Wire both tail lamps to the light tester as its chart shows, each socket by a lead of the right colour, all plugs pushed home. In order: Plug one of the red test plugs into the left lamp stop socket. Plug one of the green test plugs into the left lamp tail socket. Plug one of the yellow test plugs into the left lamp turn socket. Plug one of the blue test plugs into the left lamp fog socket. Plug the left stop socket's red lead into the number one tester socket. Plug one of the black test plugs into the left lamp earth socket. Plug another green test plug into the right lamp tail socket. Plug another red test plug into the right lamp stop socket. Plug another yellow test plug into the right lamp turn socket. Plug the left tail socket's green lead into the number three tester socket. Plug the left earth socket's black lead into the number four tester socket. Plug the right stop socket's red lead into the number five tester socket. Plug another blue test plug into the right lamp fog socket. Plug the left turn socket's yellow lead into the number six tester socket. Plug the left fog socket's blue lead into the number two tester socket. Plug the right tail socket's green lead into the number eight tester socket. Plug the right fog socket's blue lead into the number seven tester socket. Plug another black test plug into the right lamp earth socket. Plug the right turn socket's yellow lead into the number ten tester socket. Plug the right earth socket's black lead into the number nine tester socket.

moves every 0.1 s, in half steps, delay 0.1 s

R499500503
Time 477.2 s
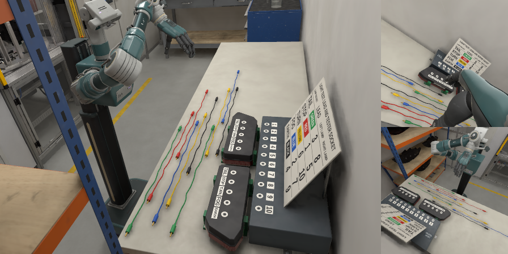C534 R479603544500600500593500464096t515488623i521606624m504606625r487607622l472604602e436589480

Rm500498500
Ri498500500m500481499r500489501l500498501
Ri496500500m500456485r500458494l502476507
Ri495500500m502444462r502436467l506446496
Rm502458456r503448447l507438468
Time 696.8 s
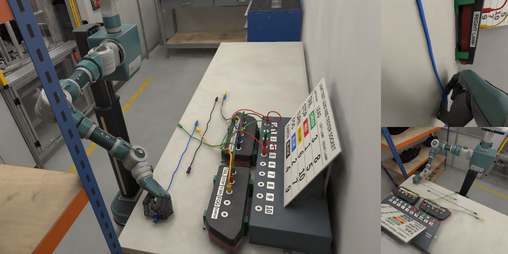C534 R456696409483566427597499476002t517534605i519558606m506543569r491540561l479540556e378608462

R503506497t501511496i501491496m500500497l501501498
R503506497t502512494i502489494m500500497r499500497l500501498
Rt502514493i502488493m500500497l500500498
Rt503516492i503486492m500501498l500500498
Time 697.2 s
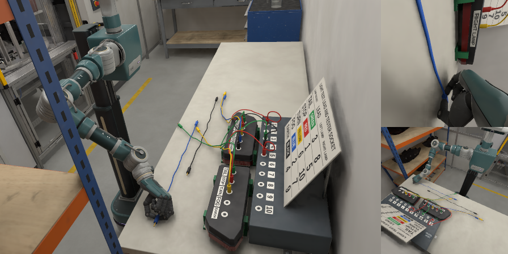C534 R456696408483566427597499476001t517534605i518558606m506543565r490541559l479541553e379608462

Rm500501498r500501498l500501498
R500496500
R500482500m500501499
R497466503t502517491i503484491r500502499
R492456512t501513493i503487493m500501499
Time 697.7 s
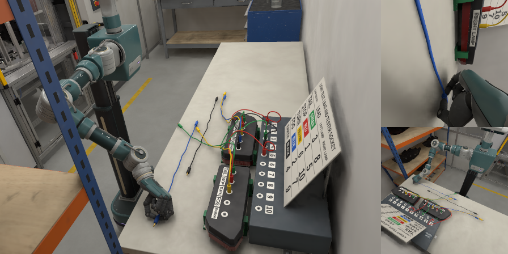C534 R457694408483566427597499476001t518535606i518559607m506545563r490542556l478542551e376608463

R490464513t500508496i501491496l500500499
R494482507t500507496i501492496
hold
hold
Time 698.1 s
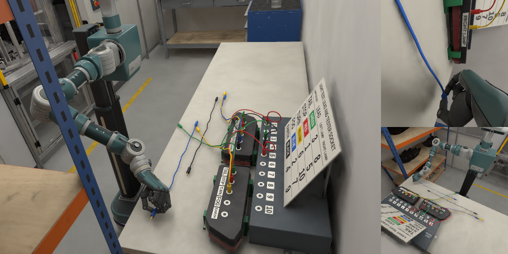C534 R455688409483566427597499476002t518535606i518558607m506546562r490543556l478542550e372607464

R506492498502502499500
R533464474513508490500
R567432447527512481500
R588418435534514478500t500509496l500500501
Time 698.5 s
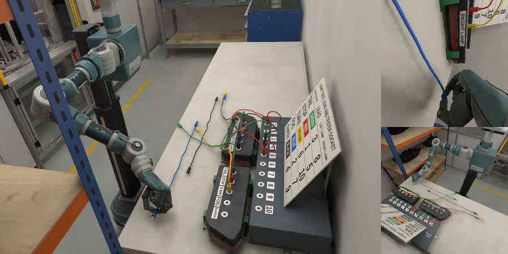C534 R460684405483572432596497472002t518535606i518558607m506546562r490543556l478542550e376607463

R594420433535516475500
R594420434535516475500t501510494i502490494
R594418439537516474500t501512493i502488493l501500500
R596414453538518472500t502514492i503487492
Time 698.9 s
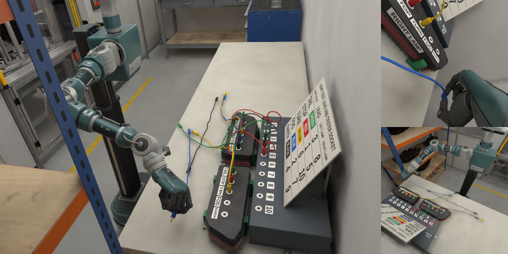C534 R477670393489587452592490461002t517535606i518558608m506546562r490543556l478542551e388607460

R596410470539520469500t501516491i503485491e619482507
R592410504539520469500t502517490i504484490e605476510
R586410537539520469500i504484489
R569418570538518472500i503484490
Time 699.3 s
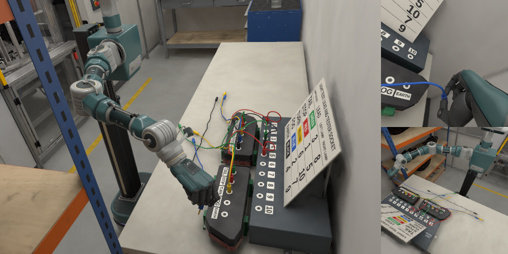C534 R499652387504598480583486445002t517535606i519558608m506546562r490543556l478542551e411602461

R554432588537518474500t501512493i502488493
R544470588539520474500t501508496i502491496
R537512576542520470500
R520562544539516474500t501509496i502490495
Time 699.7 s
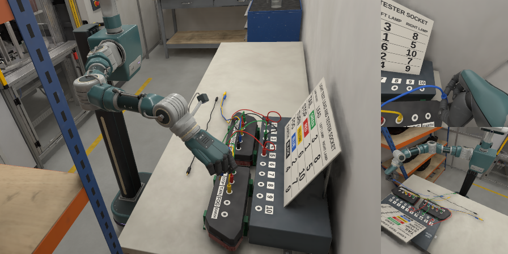C534 R514639406526596510570489429002t517535606i518558608m506546562r490543556l478542551e411601461

R504590516532514479500t501512494i502489493
R494604502527514481500t501513493i502487492e501540497
R492600501525512481500i502488493e503540503
R494584500516508487500t500510495i501491494
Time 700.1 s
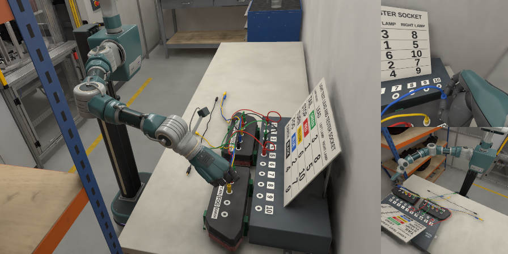C534 R516659410542586528561496420002t517535606i519558608m506546562r490543556l478542551e410608461

R495566504508504493500t501509496i501492495
R498538505t501510495i502491494
Rt501509496i502491495
hold
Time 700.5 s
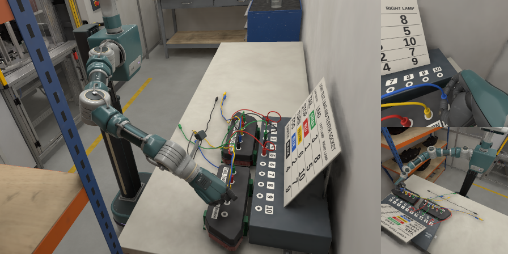C534 R516671409548582532558498419002t517535606i518558608m506546562r490543556l478542551e412613461

hold
hold
hold
R499496507
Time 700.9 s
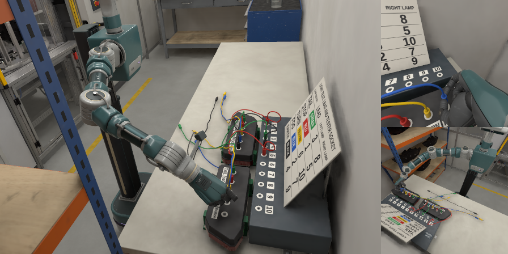C534 R516670410547582532558498419002t517535606i519558608m506546562r490543556l478542551e412613461

R497496508
hold
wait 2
R498500505
R498502505
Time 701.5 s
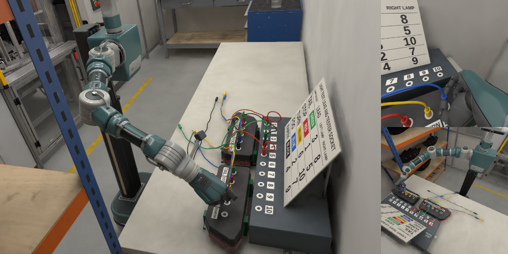C534 R516670410547582532558498419002t517535606i519558608m506546562r490543556l478542551e411613461

R498504505
R497506503
R495508504
R494508502
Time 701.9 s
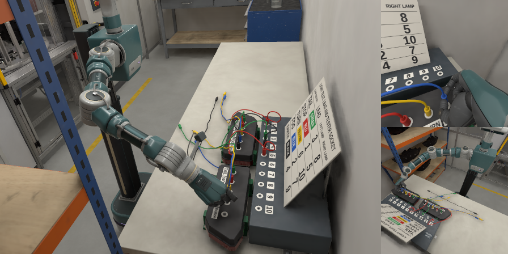C534 R516672410547582532558498419002t517535606i519558608m506546562r490543556l478542551e411613461

R494506500
R493506499
R494508500t502510495i502490493
R494512502t502512494i502488492
